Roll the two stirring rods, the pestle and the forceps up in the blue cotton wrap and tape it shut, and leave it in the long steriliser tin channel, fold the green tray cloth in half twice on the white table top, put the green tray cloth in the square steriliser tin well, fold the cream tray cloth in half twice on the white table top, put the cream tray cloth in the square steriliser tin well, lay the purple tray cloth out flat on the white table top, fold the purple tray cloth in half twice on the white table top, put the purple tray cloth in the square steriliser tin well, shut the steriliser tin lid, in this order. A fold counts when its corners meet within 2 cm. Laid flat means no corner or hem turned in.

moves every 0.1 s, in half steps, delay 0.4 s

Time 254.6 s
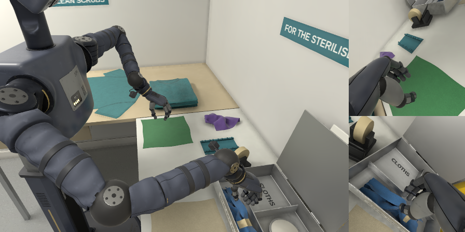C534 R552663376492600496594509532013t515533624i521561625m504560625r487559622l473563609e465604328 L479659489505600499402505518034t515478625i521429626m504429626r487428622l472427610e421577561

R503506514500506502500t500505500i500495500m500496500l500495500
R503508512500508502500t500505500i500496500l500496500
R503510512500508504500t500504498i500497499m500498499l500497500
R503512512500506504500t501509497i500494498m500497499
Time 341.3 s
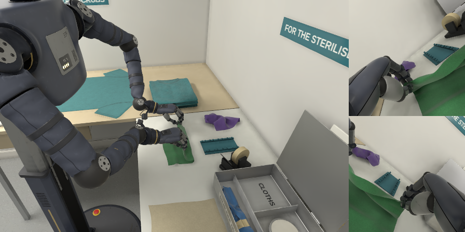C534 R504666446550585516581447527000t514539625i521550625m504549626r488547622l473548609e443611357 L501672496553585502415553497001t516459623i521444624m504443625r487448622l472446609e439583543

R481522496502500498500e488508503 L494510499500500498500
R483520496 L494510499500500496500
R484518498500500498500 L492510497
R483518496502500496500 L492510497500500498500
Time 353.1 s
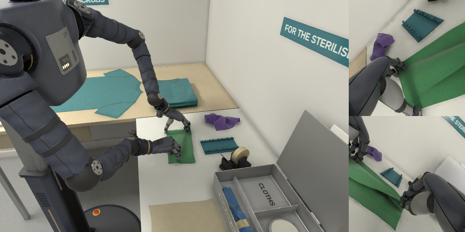C534 R498676443554583517579444526000t514539625i521550625m504549626r488547622l473548609e438614357 L499684494500600500400500492096t515511622i521399624m504395623r487407622l472405607e449578541

R496504498 L494502499t500499500i500501500m500506500r500499500l500499500
R496504500 L494502499i500499500m500509500r500498500l500498499
R496504500 L492502499m500509500
R496506498 L492502499
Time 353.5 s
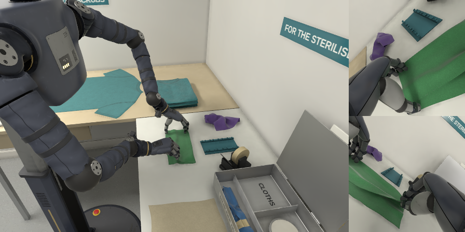C534 R497677443554582518578443526000t514539625i521550625m504549626r488547622l473548609e437614358 L498684494500600500400500492084t515502624i521405625m504400625r487406622l472404607e448578541

R496506498 L492502499
R496504498 L492502499
R496504500e504498504 L492502499l500501500
Lm500501500
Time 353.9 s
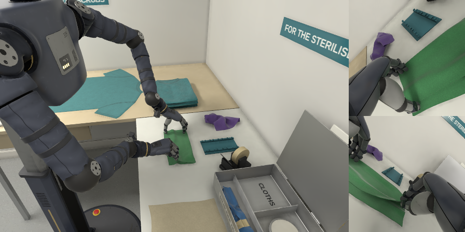C534 R496678443554582518578443526000t514539625i521550625m504549626r488547622l473548609e436615358 L496684493500600500400500491079t515500624i521406626m504406625r487405622l472404607e447578542

R500500500 Ll500499500
Lm499500500l500499500
hold
R498500500 Lm500499501
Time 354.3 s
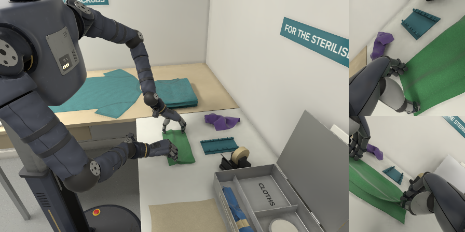C534 R495679443554582518578443526000t514539625i521550625m504549626r488547622l473548609e436615358 L495684493500600500400500491078t515500624i521406626m504408625r487405622l472404607e447578542

R494502499 Lm500499501
R490506497 Lm500499501
R490508497
R492506497 Lm500498500
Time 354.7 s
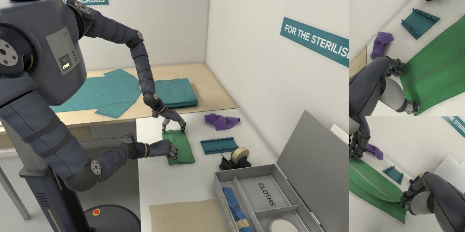C534 R495679443554582518578443526000t514539625i521550625m504549626r488547622l473548609e436615358 L494684493500600500400500491078t515500624i521406626m504408625r487405622l472404607e447578542

R496504498
Lm500498500
hold
hold
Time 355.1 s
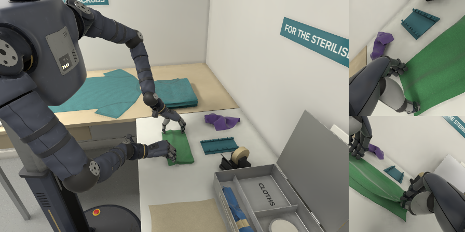C534 R493680442554582518578443526000t514539625i521550625m504549626r488547622l473548609e435615358 L494684493500600500400500491079t515500624i521406626m504407625r487405622l472404607e447578542

Lm500498501
hold
R502498500
Lm500498500
R502500500
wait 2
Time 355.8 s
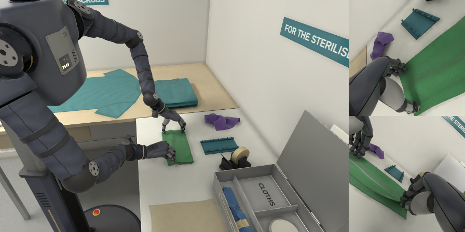C534 R492680442554582518578443526000t514539625i521550625m504549626r488547622l473548609e435615358 L494684493500600500400500491079t515500624i521406626m504406626r487405622l472404607e447578542

L500496500
L500488500
L502486500
L500486500m500501500
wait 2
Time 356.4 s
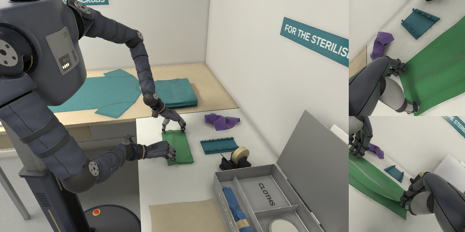C534 R492680442554582518578443526000t514539625i521550625m504549626r488547622l473548609e435615358 L494684493500600500400500491080t515500624i521406626m504405625r487405622l472404607e446578542

Lm500501500
hold
L500498498t500494500i500503500m500504500r500503500l500501501
R502494500 L498488498500500496500t500487500i500511500m500512500r500511500l500508503
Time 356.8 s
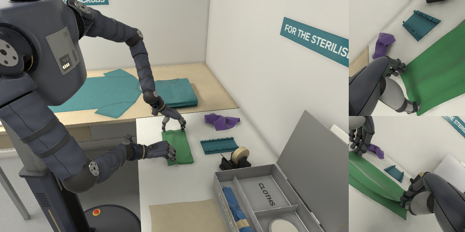C534 R492680442554582518578443526000t514539625i521550625m504549626r488547622l473548609e435615358 L494681493500600500400500491080t515500624i521406626m504405626r487405622l472404607e446576544

R506488501 L496478500501500490500t500487500i500511500m500512500r500511500l500510503e495490509
R508484501 L490480499501502488500t500488500i500511500m500512500r500511500l500512501e491494509
R506486501 L486486497501504486500t500489500i500511500m500512500r500512500l500509500
R506486501 L482494500500504484500t500490500i500512500m500512500r500512500
R506486501 L480496498500504484500t500491500i500512500m500511500r500512500l500508499
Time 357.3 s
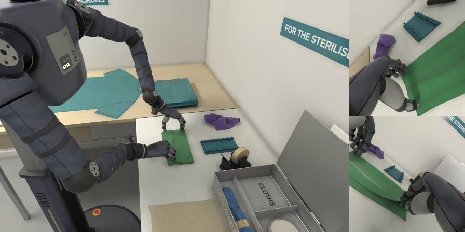C534 R493679442554582518578443526000t514539625i521550625m504549626r488547622l473548609e435615357 L494679493502600500400502491064t515492624i521413626m504413626r487412622l472410609e446576544

R506486501 L480496498501504486500t500493500i500506500m500506500r500506500l500509499
R506486501 L482496498501504486500t500498500i500504500m500503500r500504500l500503500
R508486501 L482498498500504484500t500498500l500503500
R508486501 L480498498500504484500t500498499i500504499m500502499l500502500
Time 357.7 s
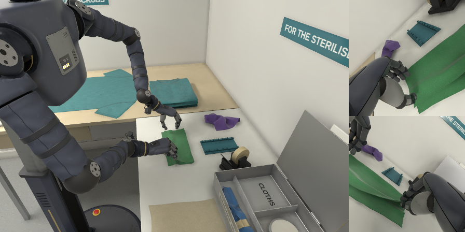C534 R494676443554582518578443526000t514539625i521550625m504549626r488547622l473548609e436615356 L491677493513599500401513494037t515479624i521427626m504428626r487426622l473421610e442576546

R506486503 L480498498501504486500t500499500i500501500m500501500
R506486503 L482496498501504486500
R508486501 L480498498500502484500
R508486501 L479502496500502484500
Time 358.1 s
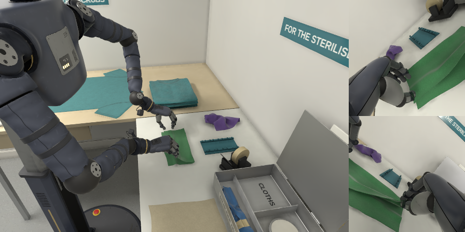C534 R496673443554582518578443526000t514539625i521550625m504549626r488547622l473548609e437614356 L487676492525597500403525497028t515475624i521432626m504432626r487432622l472428609e439578547

R508486503 L479506494500504484500
R510486503e514492501 L477508494501504486500
R510486503498500502500 L475510495501502486500
R511486505 L475510495500502484500
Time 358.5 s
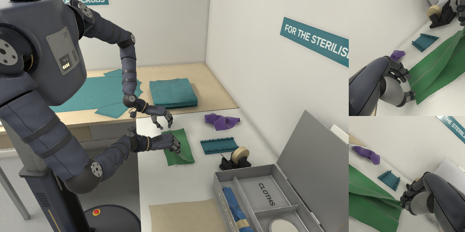C534 R498670443554582518578443526000t514539625i521550625m504549626r488547622l473548609e438613355 L483675492536593500407536500026t515474624i521433626m504433626r487432622l472430609e435580547

R511486505500500502500 L475510495500502484500e496524484
R512484503500500502500 L477510494499502486500
R510486503500500502500 L481508496499502486500
R508490501 L483506496501502490500
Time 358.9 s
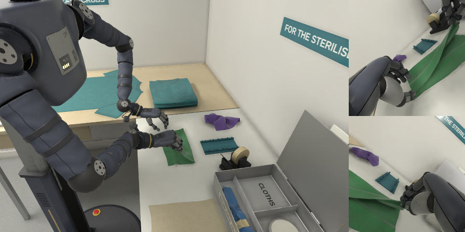C534 R500667444553583517579444526000t514539625i521550625m504549626r488547622l473548609e441612355 L479677491547589499411547502026t515474624i521433626m504433626r487432622l472430609e433585545

hold
L498502498500500498500
hold
L500500500
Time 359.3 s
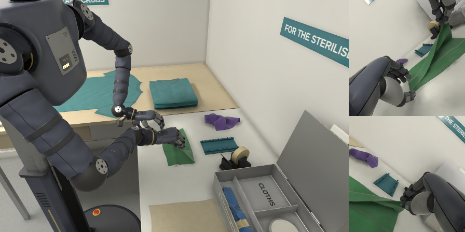C534 R502664445552584517579445526000t514539625i521550625m504549626r488547622l473548609e442611355 L474678490556583498417556503026t515474624i521433626m504433626r487432622l472430609e431590542

R500500500
hold
R496506498
R488516497
R481524496500500498500
R479528494500500496500
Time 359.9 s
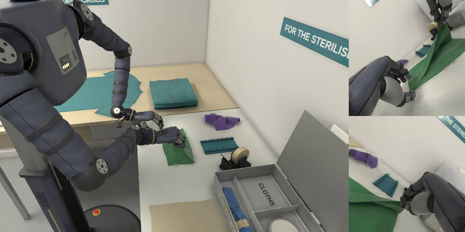C534 R503664445552583517579445526000t514539625i521550625m504549626r488547622l473548609e443611355 L474679490557582498418557503026t515474624i521433626m504433626r487432622l472430609e431591541

R477532494502500496500
R479532494
R481532494
R481534494e491506509
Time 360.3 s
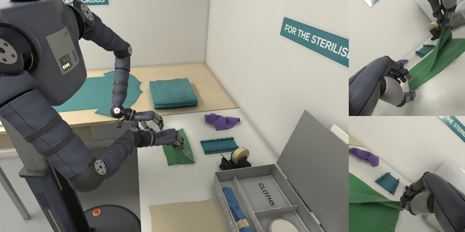C534 R500667445553583517579445526000t514539625i521550625m504549626r488547622l473548609e441612355 L474679490557582498418557503026t515474624i521433626m504433626r487432622l472430609e431591541

R483534496e493506511
R487528495
R490520497
hold
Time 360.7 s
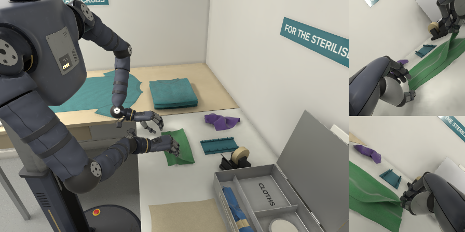C534 R496674443554582518578443526000t514539625i521550625m504549626r488547622l473548609e437614356 L474679490557582498418557503026t515474624i521433626m504433626r487432622l472430609e431591541

hold
hold
hold
hold
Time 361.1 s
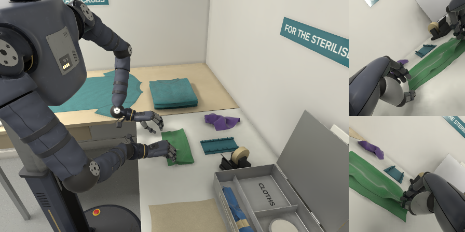C534 R493680442554582518578443526000t514539625i521550625m504549626r488547622l473548609e435615358 L474679490557582498418557503026t515474624i521433626m504433626r487432622l472430609e431591541

Rt501510496i500495498m500497498r500502500l499502500
Rt501503498i500502500m500504499r499508500l499507500
Rt501494499i500511501m500512500r500512500l499514501
Rt501491500i500512500m500514501r500514500l500514500
Rt501489500i500512499m500511500r500510500
Rt500494500i500506499r500506500l501505499
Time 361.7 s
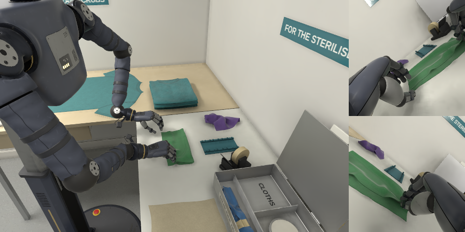C534 R493680442554582518578443526000t514539625i521550625m504549626r488548622l473549609e435615358 L474679490557582498418557503026t515474624i521433626m504433626r487432622l472430609e431591541

Rt500498500i500502500m500501499
hold
hold
hold
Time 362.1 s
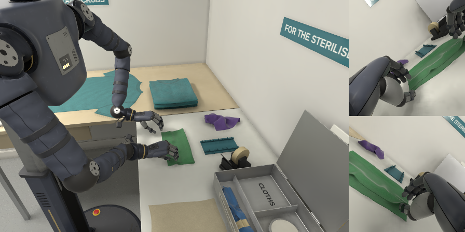C534 R493680442554582518578443526017t515531624i521563625m504563626r487562622l472564609e435615358 L474679490557582498418557503026t515474624i521433626m504433626r487432622l472430609e431591541

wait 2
R492500497
R481500494
R475498493
R475496491
R477492490498496502500
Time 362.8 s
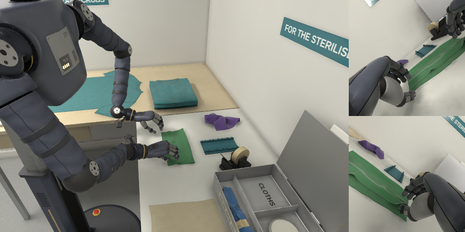C534 R493680442554582518578443526019t515530624i521563625m504563625r487564622l473566609e435615358 L474679490557582498418557503026t515474624i521433626m504433626r487432622l472430609e431591541

R481488490498494504500
R489482491497492506500
R495480494497490508500
R497478494497488508500
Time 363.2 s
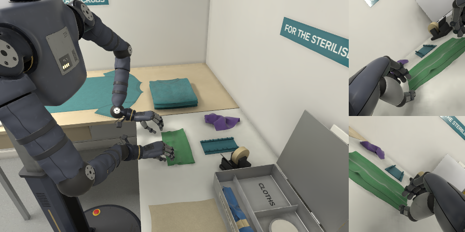C534 R487679441554582518578443526019t515530624i521563625m504563625r487564622l473566609e433616355 L474679490557582498418557503026t515474624i521433626m504433626r487432622l472430609e431591541

R497478494497488508500e523480471
R498482496497490508500
R498488496497494506500
hold
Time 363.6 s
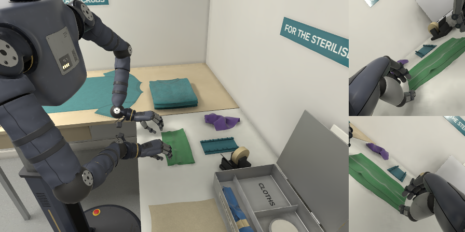C534 R485676439548585519579448533019t515530624i521563625m504563625r487564622l473566609e434614349 L474679490557582498418557503026t515474624i521433626m504433626r487432622l472430609e431591541

hold
R500498500
hold
R500500500500498500500t500496500i500505500m500504500r500504500l500505500 Lt500504500i500496500m500496500r500496500l500496500
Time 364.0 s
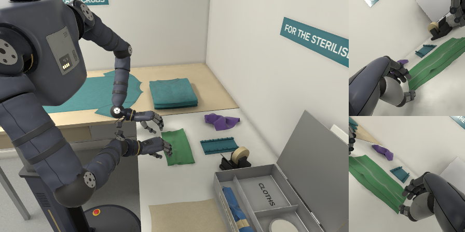C534 R484672438542588520579453539019t515530624i521563625m504563625r487564622l473566609e437611344 L474679490557582498418557503026t515474624i521433626m504433626r487432622l472430609e431591541

R504502500498494500500t500489500i500512500m500512500r500510500l500512500 L504500500500500502500t500508500i500492500m500492500r500492500l500492500
R506502499496492502500t500489500r500511500 L506498499500498504500t500507500
R510500499494486503500 L510498501499496508500
R512500499492478505500 L512498501499496510500
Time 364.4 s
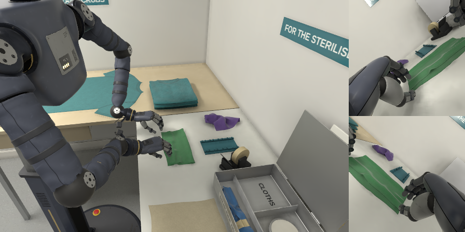C534 R484672438542588520579453539019t515530624i521563625m504563625r487564622l473566609e437611344 L474679490557582498418557503026t515474624i521433626m504433626r487432622l472430609e431591541

R516502500490474505500 L516498502499496512500
R516502500488472505500 L518496502499494514500
R518502500488472505500 L518496502499494514500
R518502502489472507500e550458499 L516496500497494512500
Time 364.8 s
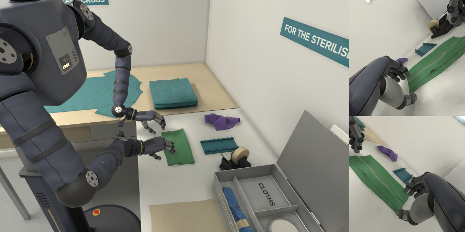C534 R485672438539590521576456548041t515519624i521575625m504575625r487575622l473577609e440609343 L476679490554584498416554501041t515481624i521425626m504425626r487424622l472422609e431590542

R516502502489472507500e553454505 L516496502497494512500
R518500502488470505500e551454507 L516498502499494514500
R518502500488470505500e549452511 L518498502499494514500
R516500500491472507500e550450517 L518496500499496514500
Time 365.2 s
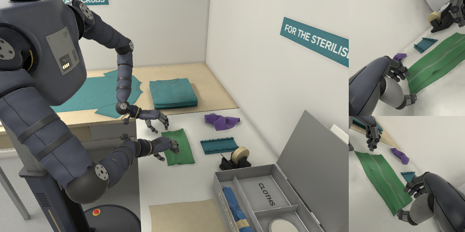C534 R489673438531593520566464566042t515518624i521575625m504575625r487576622l473577609e448602340 L479678490545589500411545497041t515481624i521425626m504425626r487424622l472422609e433587543

R518500500489472507500 L518496502499496514500
R516502502488472505500 L516498502499494512500
R516502502488472505500 L518496502497494512500
R516502502489470507500 L518496502497494514500
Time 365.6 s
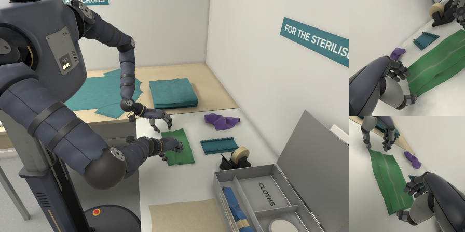C534 R492674439523596518550472582042t515518624i521575625m504575625r487576622l473577609e459592342 L482678491535594501407535493041t515481624i521425626m504425626r487424622l472422609e435585544

R518500502488470505500 L516498502499494514500
R518502502488472505500 L516498502499494514500
R516502502488472505500 L518496502499494512500
R516500502488472505500 L518496502499496512500e520486498
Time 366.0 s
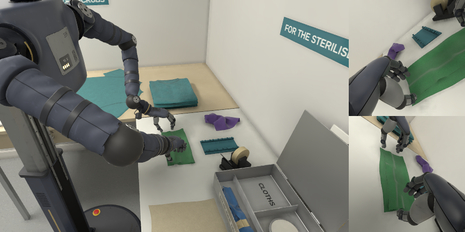C534 R496674439515598514532482593042t515518624i521575625m504575625r487576622l473577609e469581348 L486677491525597501404525489041t515481624i521425626m504425626r487424622l472422609e437582545

R516502502489472507500 L518498502499496514500
R518502502489472507500 L518498502497494514500
R518502502488472505500e499498544 L516498500497494514500
R516502502488474503500e496510541 L516498500499494512500
